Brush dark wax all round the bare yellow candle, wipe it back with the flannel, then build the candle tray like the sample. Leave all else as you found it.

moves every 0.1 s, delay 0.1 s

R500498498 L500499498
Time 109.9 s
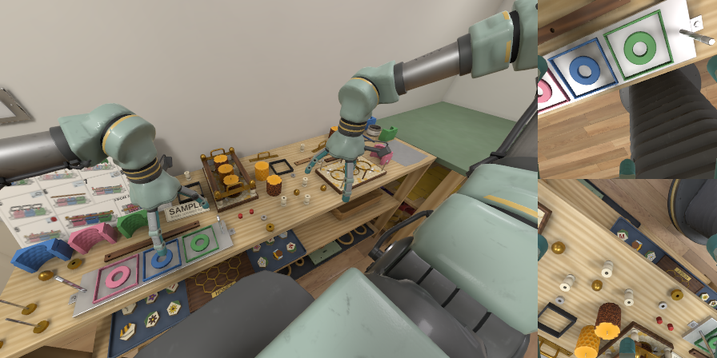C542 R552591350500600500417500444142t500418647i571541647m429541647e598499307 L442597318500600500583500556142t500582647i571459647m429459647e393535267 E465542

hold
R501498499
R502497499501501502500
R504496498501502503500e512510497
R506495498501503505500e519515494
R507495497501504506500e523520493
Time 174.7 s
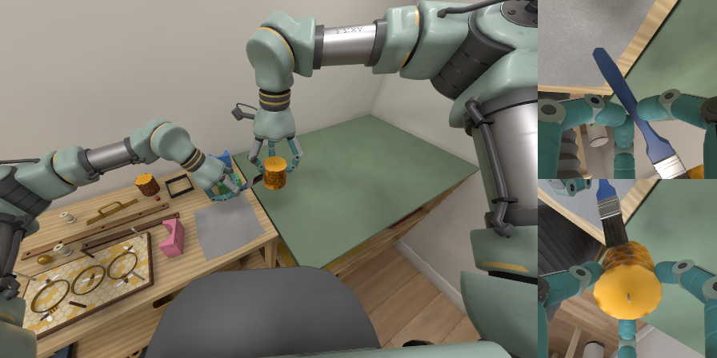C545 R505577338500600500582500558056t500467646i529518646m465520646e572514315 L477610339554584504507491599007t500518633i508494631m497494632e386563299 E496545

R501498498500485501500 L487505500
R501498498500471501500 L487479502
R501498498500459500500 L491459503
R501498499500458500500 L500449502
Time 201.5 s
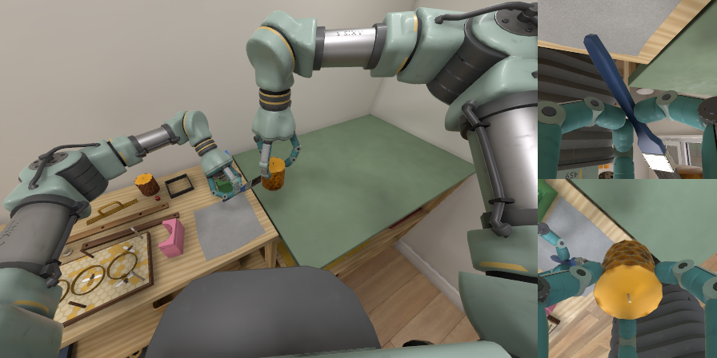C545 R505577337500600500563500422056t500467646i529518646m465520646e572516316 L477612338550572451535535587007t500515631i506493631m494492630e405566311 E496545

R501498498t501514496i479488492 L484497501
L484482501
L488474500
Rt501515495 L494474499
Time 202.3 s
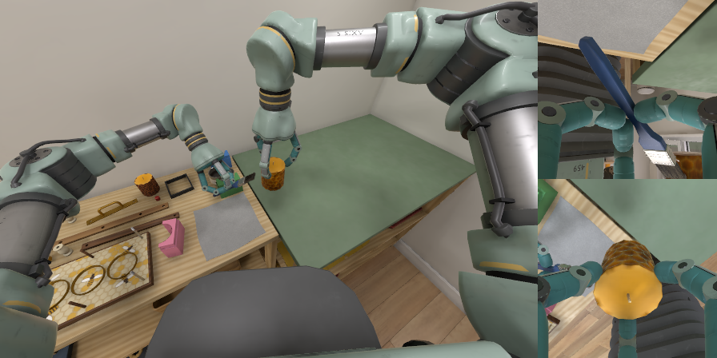C545 R505577337500600500563500422056t500467646i530518646m465520646e572516316 L472604339550572452535534587007t500515631i506493631m494492630e402561310 E496545

hold
hold
R503498500500505500500 L500490499500499501500
R505498501500512500500 L498484501499497503500
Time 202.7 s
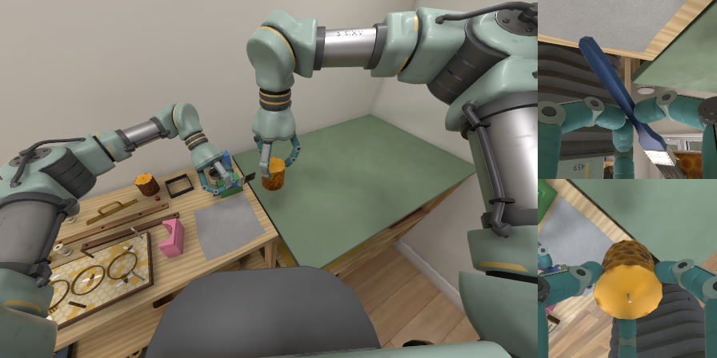C545 R505577337500600500562500422056t500467646i530518646m465520646e573516316 L472604339550572452535535587007t500515631i506493631m494492630e402560310 E496545

R509498503500523500500 L493485505497490509500
R512498505500532500500 L488494509494482517500
R516499507500540500500 L482503513492473524500
R518499508500546500500 L479509516491467528500
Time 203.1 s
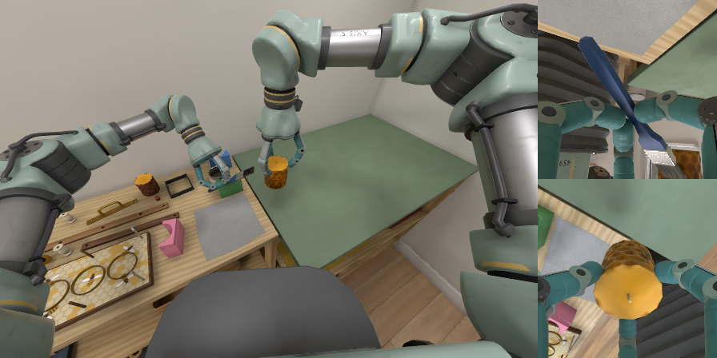C545 R509577339500600500534500406056t500467646i530518646m465520646e575517316 L468601342546577456513543589007t500515631i506493631m494492630e401556310 E496545

R519499508500549500500 L477511517491463529500
R519498508500551500500 L476511518492461529500
R519498508500551500500 L475511518493459528500
R519498508500551500500 L476511518495458527500
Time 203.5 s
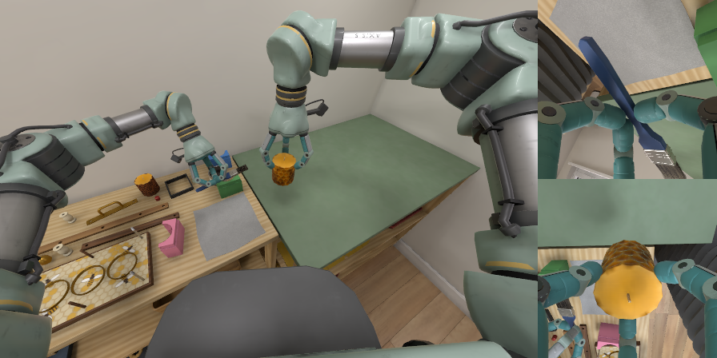C545 R514577342500600500485500401056t500467646i530518646m465520646e579518316 L461605348537586464467548581007t500515631i506493631m494492630e401553309 E496545

R520498508500551500500 L476512518496457525500
R519498509500552500500 L476512518497456524500
R519498509500552500500 L476512518499455523500
R519498509500552500500 L476511518500455522500
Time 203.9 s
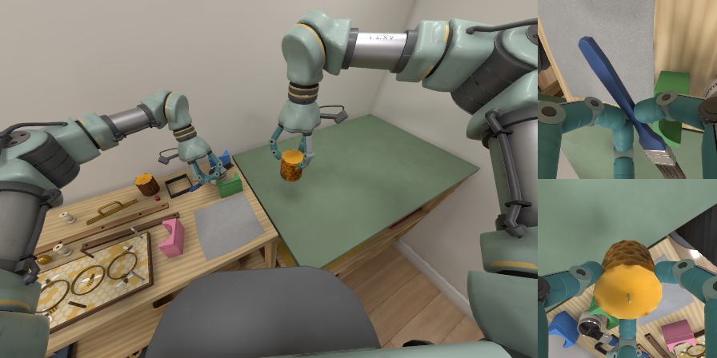C545 R520577345500600500433500426056t500467646i530518646m465520646e583520315 L452610355525594476421535551007t500515631i506493631m494492630e400552309 E496545

R520498508500551500500 L476511518502454520500
R519498508500551500500 L476511518503454518500
R519498508500551500500 L476512517505453517500
R519498508500551500500 L477513517506454515500
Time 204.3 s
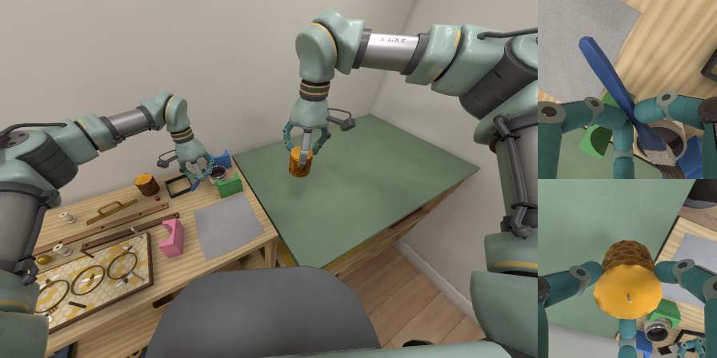C545 R527577348500600500403500476056t500467646i530518646m465520646e588522314 L444614362513598488401513503007t500515631i506493631m494492630e399552308 E496545

R517498508501547500500 L479519515507458513500
R516499507500542500500 L482524513506464510500
R512499505500533500500 L488527508505476507500
R509499503500523500500 L494524504503487503500
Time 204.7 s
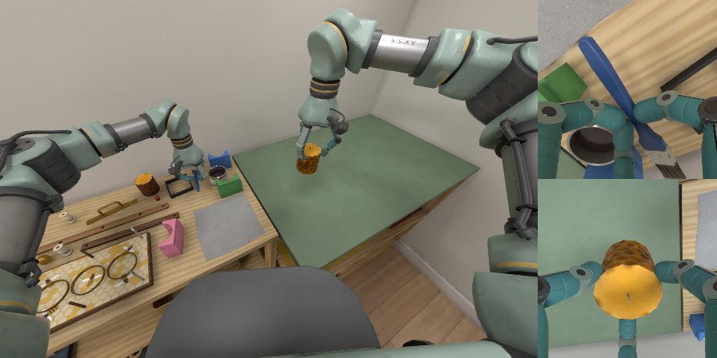C545 R532577351500600500404500529056t500467646i530518646m465520646e591524313 L437621368502600498409501458007t500515631i506493631m494492630e399555308 E496545

R505498501500513500500 L498516500
L500507499
hold
hold
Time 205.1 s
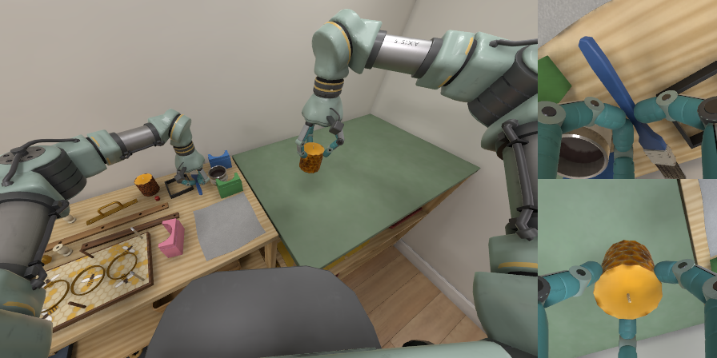C545 R534577352500600500410500543056t500467646i530518646m465520646e593524313 L436626369500600500413500452007t500515631i506493631m494492630e399559308 E496545

hold
Rt501515495i479490492m521488493
hold
L500498499
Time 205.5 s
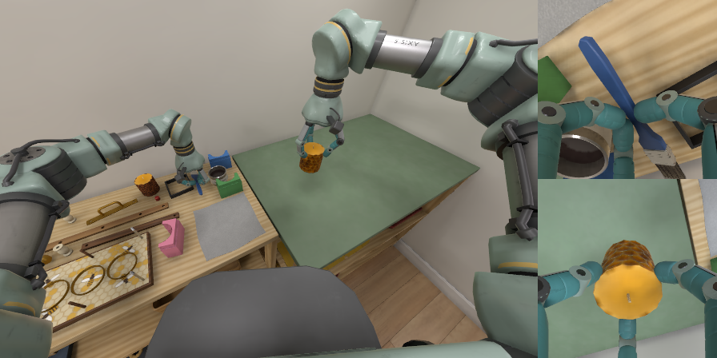C545 R534577352500600500410500543056t500467646i529518646m465520646e593524313 L436627369500600500412500452007t500515631i506493631m494492630e399559308 E496545

R499498498t501514495i478489491
hold
R499498498500501500500
R500499499
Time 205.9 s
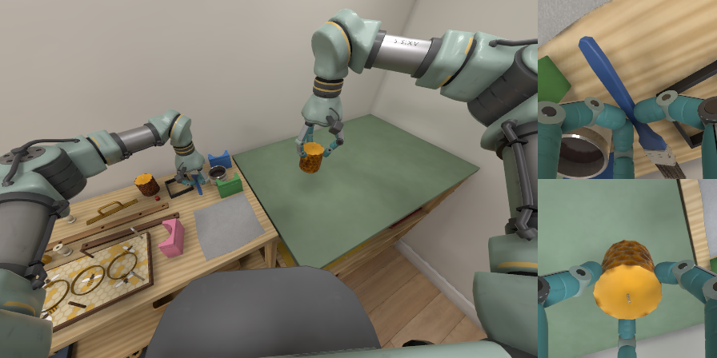C545 R534577352500600500410500543056t500466646i529518646m465520646e592524313 L436626369500600500412500452007t500515631i506493631m494492630e399559308 E496545

hold
hold
L500505497
L500512497
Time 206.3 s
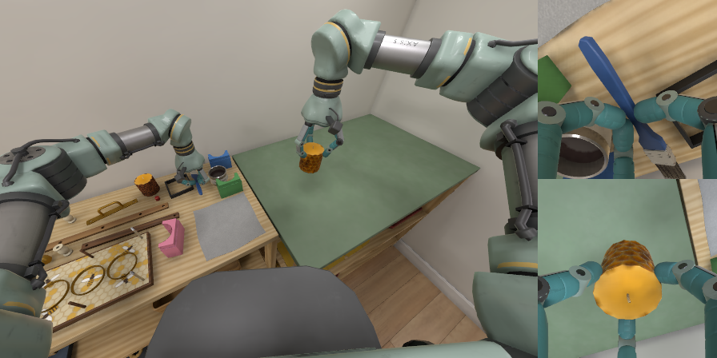C545 R534577352500600500410500544056t500466646i529518646m465520646e592524313 L436626369500600500412500452007t500515631i506493631m494492630e399559308 E496545

Rt501515496i479488492m522490493 L500521497
L500526498
L501525498
L501519498
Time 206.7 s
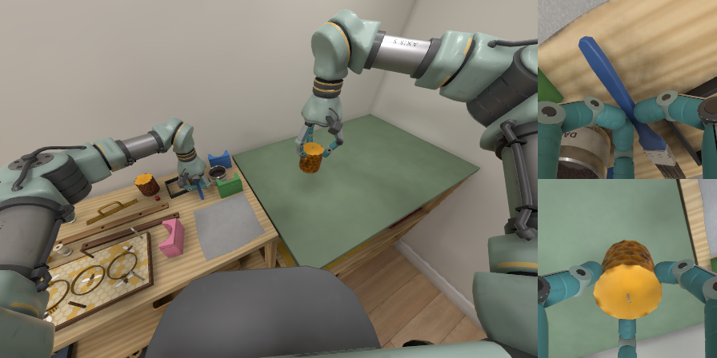C545 R534577352500600500410500544056t500466647i529518646m465520646e592524313 L436634368500600500412500452007t500515631i506493631m494492630e399563308 E496545

L501511498
hold
hold
L500499499
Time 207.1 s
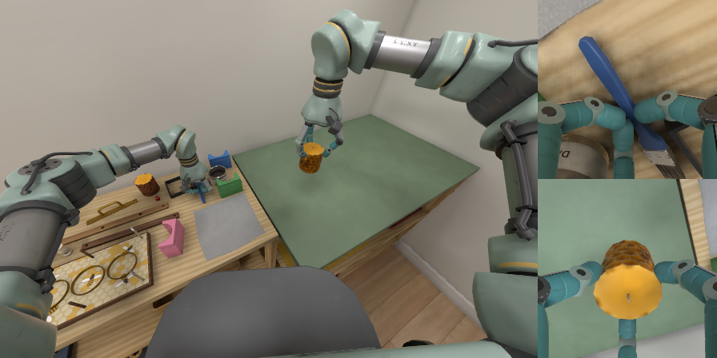C545 R534577352500600500410500544056t500467647i529518646m465520646e592524313 L436638368500600500412500452007t500515631i506493631m494492630e400566308 E496545

hold
hold
Lt500492496i493507493m506507494
Lt500498498i501503497m499503498
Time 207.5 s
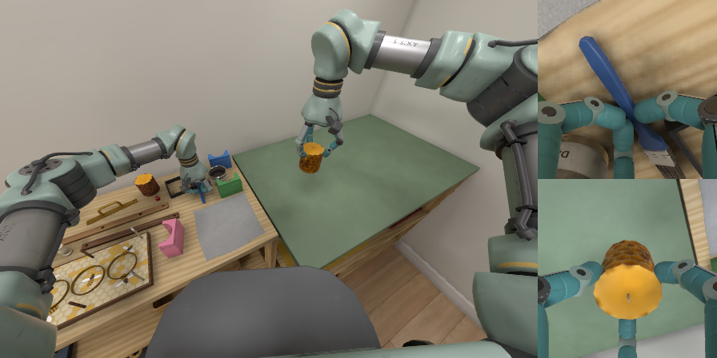C545 R534577352500600500410500544056t500467647i529518646m465520646e592524313 L436638368500600500412500452007t500515631i506493631m494492630e400566308 E496545

Lt500504501i510498501m491498501
Lt500507501i513496502m488496502
Lt500507502i513496503m487496503
Lt500504501i507497501m493498502
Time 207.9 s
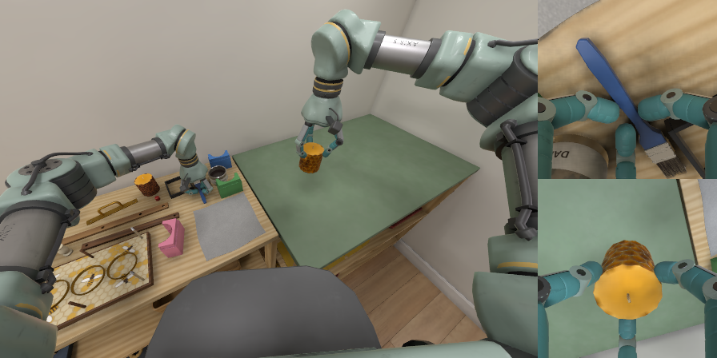C545 R534577352500600500410500544056t500467647i529518646m465520646e592524313 L436638368500600500412500452022t500520632i515490632m485490632e400566308 E496545

Lt500501500i502499500
hold
hold
hold
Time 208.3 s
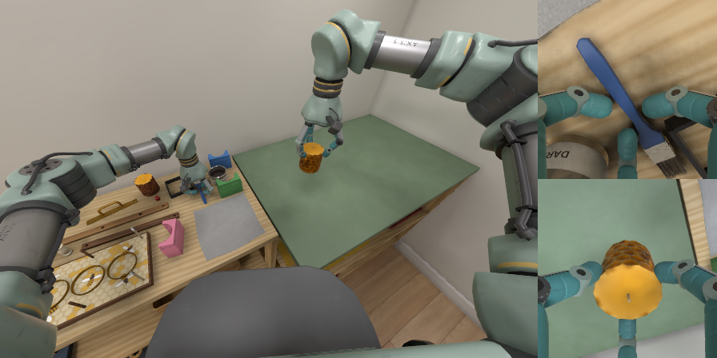C545 R534577352500600500410500544056t500467647i529518646m465520646e592524313 L436638368500600500412500452029t500523632i520489633m481489633e400566308 E496545

hold
hold
L500495498
L500488498
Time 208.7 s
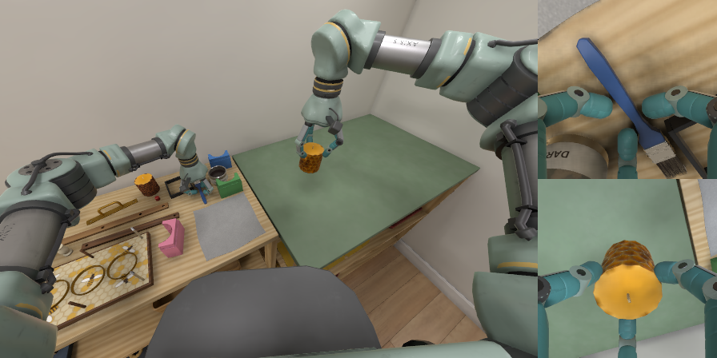C545 R534577352500600500410500544056t500467647i529518646m465520646e592524313 L436638368500600500412500452029t500522632i520489633m481489633e400566308 E496545

L500477499
L500465499
L500456499
L501453498
